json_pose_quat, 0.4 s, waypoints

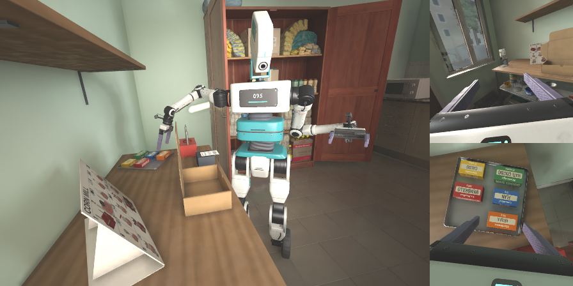R 93 -687 883, 5 -33 -94, -99 -14 0, 125. L 216 423 992, 95 -29 -7, -29 -96 -3, 128. Base. Camera 1228 133 1296, -90 -33 -30, -33 94 -6
{"right": {"position": [0.093, -0.687, 0.883], "rotation": [0.110, 0.744, -0.647, 0.129], "gripper": 0.125}, "left": {"position": [0.216, 0.423, 0.992], "rotation": [0.091, 0.722, -0.117, 0.676], "gripper": 0.128}, "base": [0.000, 0.000, 0.000]}

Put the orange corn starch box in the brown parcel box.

{"right": {"position": [0.091, -0.686, 0.882], "rotation": [0.111, 0.743, -0.648, 0.125], "gripper": 0.128}}
